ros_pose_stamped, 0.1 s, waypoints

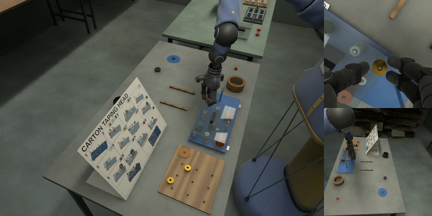R 589 -83 100, 0 0 -100, 20 -98 0, 30, tips 0 -27 176, 15 25 178, -15 26 178. Base. Camera 760 756 903, 5 -69 -73, -100 -8 0
pose: {position: {x: 0.5886, y: -0.0831, z: 0.0996}, orientation: {x: 0.995, y: 0.102, z: -0.002, w: 0.001}}
gripper: {position: 0.0297}
thumb: {thumb_x: 0.0000, thumb_y: -0.0266, thumb_z: 0.1763}
index: {index_x: 0.0152, index_y: 0.0253, index_z: 0.1781}
middle: {middle_x: -0.0152, middle_y: 0.0258, middle_z: 0.1784}
base: {forward: 0.0000, left: 0.0000, turn_left: 0.000}

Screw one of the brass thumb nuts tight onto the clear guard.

pose: {position: {x: 0.5866, y: -0.0832, z: 0.0996}, orientation: {x: 0.920, y: 0.391, z: -0.002, w: 0.000}}
gripper: {position: 0.0303}
thumb: {thumb_x: 0.0000, thumb_y: -0.0268, thumb_z: 0.1763}
index: {index_x: 0.0152, index_y: 0.0252, index_z: 0.1781}
middle: {middle_x: -0.0152, middle_y: 0.0259, middle_z: 0.1783}
